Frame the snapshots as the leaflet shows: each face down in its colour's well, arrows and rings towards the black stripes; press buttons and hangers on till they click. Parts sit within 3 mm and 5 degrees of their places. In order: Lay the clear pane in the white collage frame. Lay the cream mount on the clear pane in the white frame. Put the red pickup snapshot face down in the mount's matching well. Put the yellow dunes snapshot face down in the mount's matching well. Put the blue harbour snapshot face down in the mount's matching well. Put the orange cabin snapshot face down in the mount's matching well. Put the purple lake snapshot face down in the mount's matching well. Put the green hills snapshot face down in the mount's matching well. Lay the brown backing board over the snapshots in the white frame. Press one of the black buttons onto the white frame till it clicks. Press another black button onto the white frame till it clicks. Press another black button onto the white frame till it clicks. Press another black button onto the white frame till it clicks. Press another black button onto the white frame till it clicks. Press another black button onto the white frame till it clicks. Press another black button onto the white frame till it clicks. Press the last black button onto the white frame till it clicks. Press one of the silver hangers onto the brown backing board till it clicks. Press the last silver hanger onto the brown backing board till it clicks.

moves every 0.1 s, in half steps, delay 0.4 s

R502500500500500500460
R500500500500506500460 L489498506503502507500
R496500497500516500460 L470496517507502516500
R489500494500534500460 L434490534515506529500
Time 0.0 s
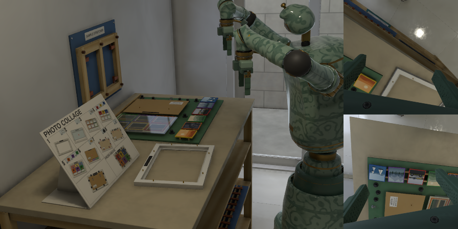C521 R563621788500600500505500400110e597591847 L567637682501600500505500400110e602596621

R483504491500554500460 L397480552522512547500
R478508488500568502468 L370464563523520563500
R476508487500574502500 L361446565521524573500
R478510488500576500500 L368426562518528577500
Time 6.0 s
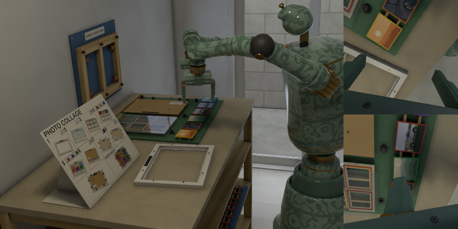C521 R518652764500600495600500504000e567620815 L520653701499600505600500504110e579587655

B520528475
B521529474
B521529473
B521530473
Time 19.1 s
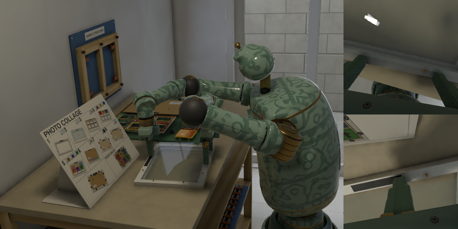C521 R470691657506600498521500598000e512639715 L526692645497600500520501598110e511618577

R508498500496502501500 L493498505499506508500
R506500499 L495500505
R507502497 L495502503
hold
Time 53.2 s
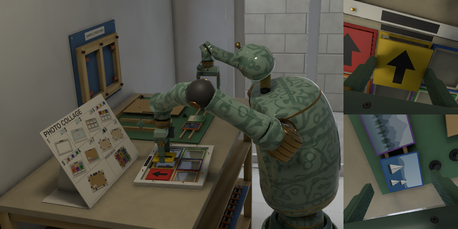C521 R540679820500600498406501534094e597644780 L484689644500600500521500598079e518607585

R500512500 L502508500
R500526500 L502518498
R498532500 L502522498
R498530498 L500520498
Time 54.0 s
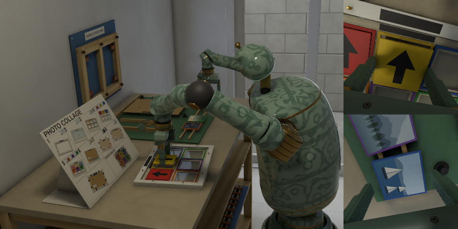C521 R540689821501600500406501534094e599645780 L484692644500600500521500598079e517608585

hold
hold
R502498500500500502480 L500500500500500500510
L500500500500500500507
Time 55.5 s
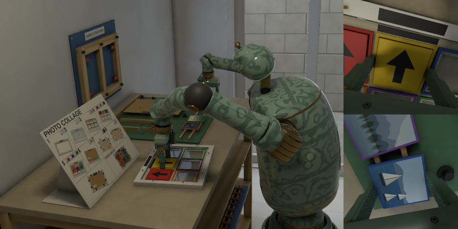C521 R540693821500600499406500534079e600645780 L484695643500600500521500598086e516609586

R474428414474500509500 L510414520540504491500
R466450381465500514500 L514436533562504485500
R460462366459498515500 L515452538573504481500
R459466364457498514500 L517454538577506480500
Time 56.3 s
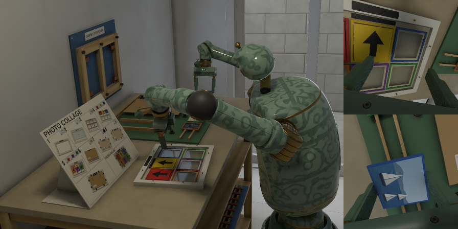C521 R532672793490595472406500533079e600643780 L487670651511588545521453586086e517610566

R459470364454500516500 L515454529575504478500
R459470364454500516500 L516458534572504477500
R458470366454500516500e491514502 L520470555554502482500
R460470366456500516500e487516504 L528482577537502489500
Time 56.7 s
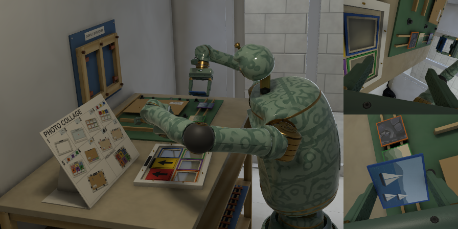C521 R523666764482581445405501532079e600646780 L491660659525549583514413547086e513630551

R462470367456500516500 L527490572520502494500
R462470369454502516500 L519496548507500497500
R460472368454502516500 L510500524
R461476371454500516500
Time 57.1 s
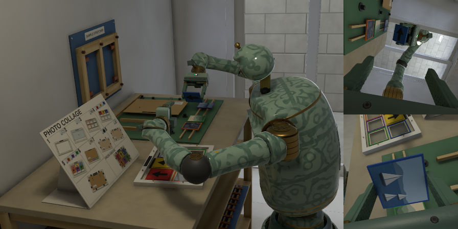C521 R515660735475558423405501531079e599648780 L494652669531506595502400505086e511654551

R463480375457500514500
R465484385461502513500
R474488414470502509500
R484494446480502506500
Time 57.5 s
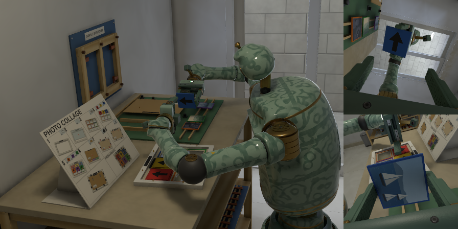C521 R507654708471529409405500530079e592649781 L498651678531500595500400500086e508659559

R493496474
hold
hold
R502500500
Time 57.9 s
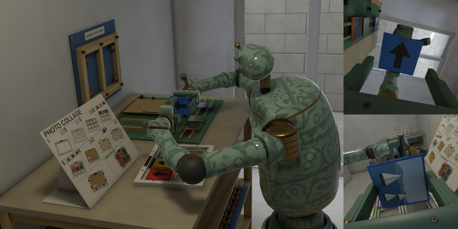C521 R500651686470503405405500530079e578652780 L497652678531500595500400500086e508659559

L502498500500500500504
L506498511
L510500524
L512502531500502500500
L512500531
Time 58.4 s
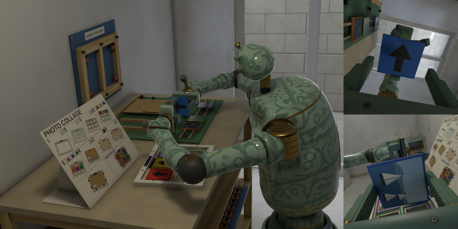C521 R500651684469501405405500531079e575652780 L498651678531500595500400500086e508659559

L511500527
L508500522
L506500513
hold
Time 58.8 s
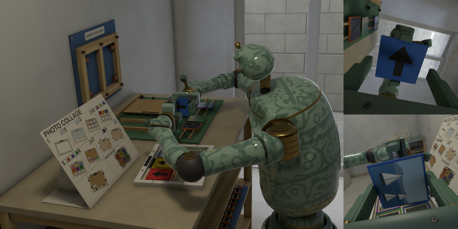C521 R500651684469501405405500531079e575652780 L500652683532500595500400500090e507659562

hold
hold
L500498498500500500484
hold
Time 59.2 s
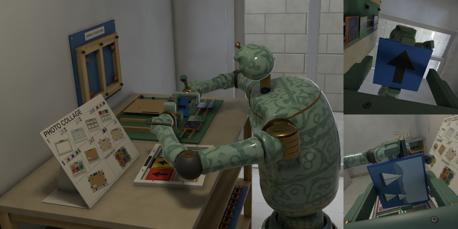C521 R500651685469501405405500531079e575652780 L501652687532500595500400500090e506659566

hold
hold
hold
L502498500500500500493
L502498500500500500504
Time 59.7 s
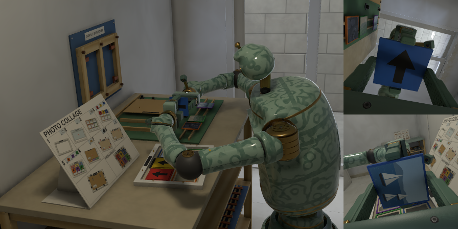C521 R500651684469501405405500531079e575652780 L501652687532500595500400500079e506659566

hold
hold
hold
hold
R500500498500500500515
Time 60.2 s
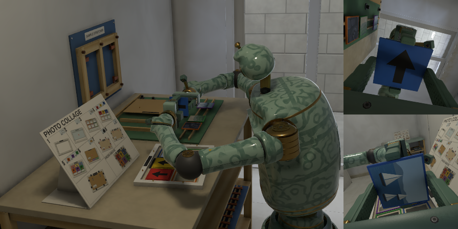C521 R500651684469500405405500531079e575652780 L501652687532500595500400500079e506659566

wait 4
R502498500
hold
hold
R504498509
R509498526
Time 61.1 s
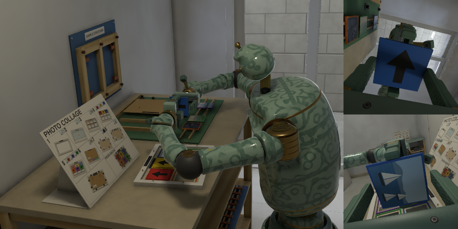C521 R500651684469500405405500531094e575652780 L501652687532500595500400500079e506659566

R517504548509500498500 L498498489
R525512570528498491500 L493498472
R529520575550498485500 L487506463487500506500
R524530566567498480500 L483522462461498513500
R519536559576498476500 L483532470439496519500
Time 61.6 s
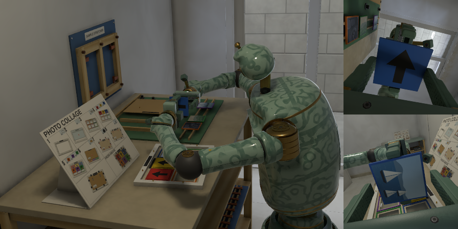C521 R501651688469501405405500531094e578652780 L501652687532500595500400500079e506659566

R515538558578500474500 L484538477428494523500
R517540562578500476500 L483540481422494524500
R518540565578498476500 L484542479420494524500
R520538565580498476500e437476488 L484542477420494524500e546370590
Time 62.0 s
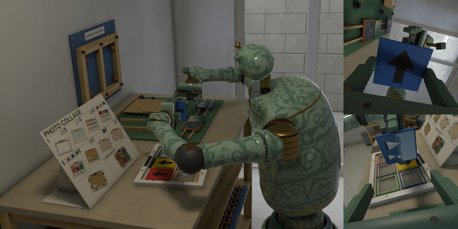C521 R506657703473540412404499529094e586649781 L498655680531519593506402518079e507651561

R520538565580498476500e437470486 L482540474423494522500
R519548561574498477500 L483538472423494522500
R517566552563498481500 L485538471421494520500
R511570537545498486500 L488552475430494517500e527490613
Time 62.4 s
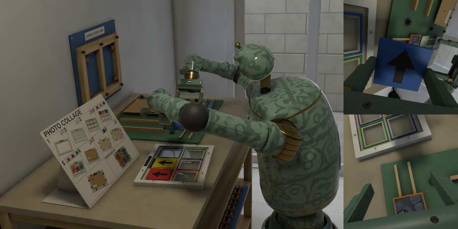C521 R510665716485584448404499528094e577647780 L494664675520570568518429568079e511620569

R507558516 L493576482447496512500e500528584
R502538500506500499500 L496584489468500506500e484544552
R500518498502500500500 L501568496487500504500e484534521
L502540500498500502500
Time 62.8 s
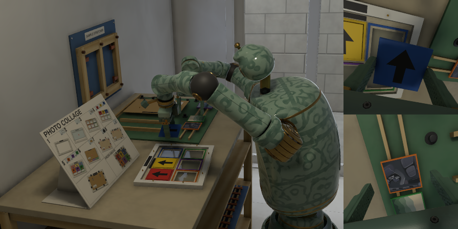C521 R513678728498600494404500527094e567643778 L490673668505598520521480596079e521603593

L504514501
R502498500
L502500500
hold
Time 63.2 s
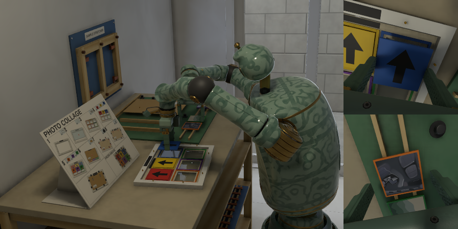C521 R513685729500600500404500527094e566645777 L488688666500600499520501598079e520609605

R502506498 L502504500
R502518500 L502514500
R502528502 L502520500
R500530500 L502520498
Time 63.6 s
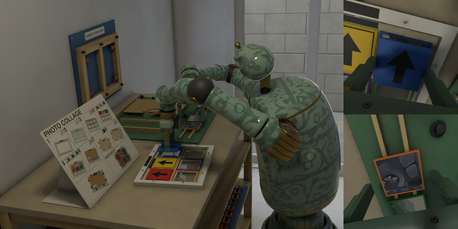C521 R513684730500600500404500527094e566645777 L489689667500600500521500598079e519610605

R500528500 L504516499
R502522500 L502514500
R502514500 L500510500e492512499
hold
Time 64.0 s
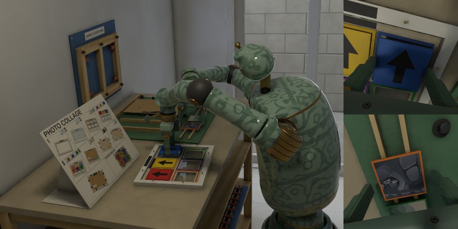C521 R514689730500600500404500527094e567646778 L489692667500600500521500598079e519612605

hold
hold
hold
R502498498500500500480 L502498500500500500510
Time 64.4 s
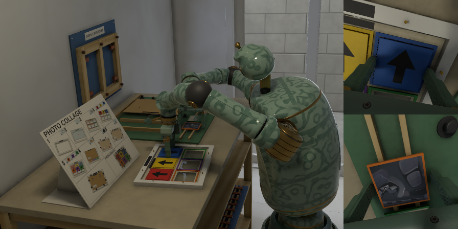C521 R514693730500600500404500527094e567648778 L489695667500600500521500598079e517613605

L502498500500500500507
hold
hold
R500500500
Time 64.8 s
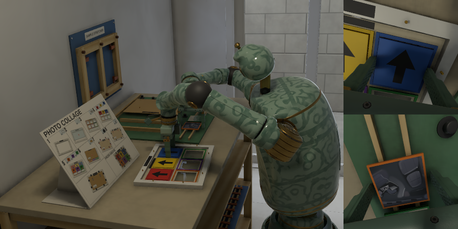C521 R514693730500600500404500527094e567648778 L489695667500600500521500598082e517614605

R500500500500500500493
R500498500500500500504
hold
R502490500 L500490500
R502474498 L500474498
R498446489494500501500 L503446496504498499500
R493418470483498503500 L505414495511498498500
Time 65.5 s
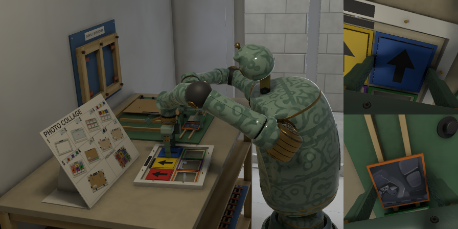C521 R513693730500600500404500527079e567648778 L489695667500600500521500598086e517614605

R494424468481498503500 L505418495511500498500
R499460482489498502500 L503456496506500499500
hold
R500500500498500500500
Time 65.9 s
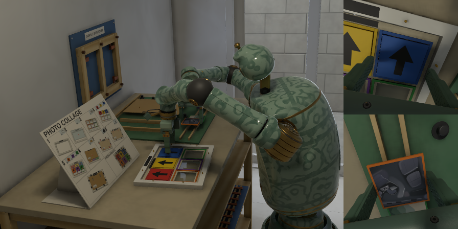C521 R513685728499600496404500527079e567646778 L489687666501600502520498598086e518611604

hold
hold
Re504490501
Re508480501
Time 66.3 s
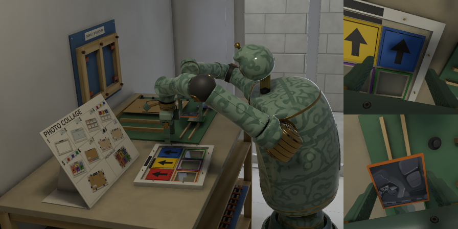C521 R513677725498599489403501525079e565644777 L489679666501600506520494598086e520606599

Re508476500
Re508476500 Le502496502
Re509472498 Le504498503
Re511474498
